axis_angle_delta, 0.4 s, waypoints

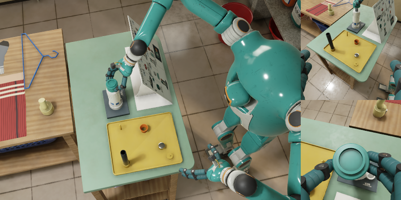R 598 -347 240, 63 3 -77, 6 -100 1, 48, tips 0 -33 145, 12 33 146, -12 32 146. L 464 190 383, 26 -77 -59, -95 -30 -4, 126, tips 0 75 145, 12 -74 147, -12 -74 147. Base. Camera 775 521 1660, -18 -44 -88, -90 44 -3

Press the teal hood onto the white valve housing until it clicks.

right position: 0.1 -1.8 -0.5; rotation: -0.63 -0.68 -0.38 0.2; gripper: 3.3; thumb: 0.0 1.5 -0.4; index: 0.0 -1.3 -0.2; middle: 0.0 -1.3 -0.3
left position: 0.0 0.0 0.1; rotation: 0.18 -0.98 -0.10 0.1
base: 0.0 0.0 0.0
